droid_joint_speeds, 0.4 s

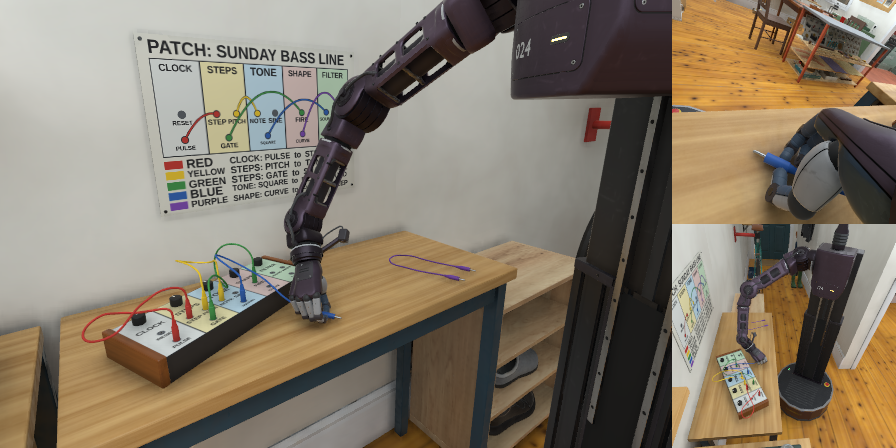R joints 55 45 -124 60 -14 42 69, 342 -238 -3, -28 8 -96, 26 97 0, 2, tips 15 26 90, 16 45 91, 5 37 62, -8 34 55, -18 33 50. Torso joints 812. Base. Camera 365 401 378, -7 -96 -28, -100 8 -2

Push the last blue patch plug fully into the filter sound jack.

[0.00, 0.00, 0.00, 0.00, 0.00, 0.00, 0.00, 1.00, 0.001, -0.001, 0.003, 0.001, 0.001, 0.004, 0.000, 0.000, -0.007, 0.000, -0.002, -0.006, 0.002, 0.000, -0.004, 0.000, 0.000, 0.000, 0.000]
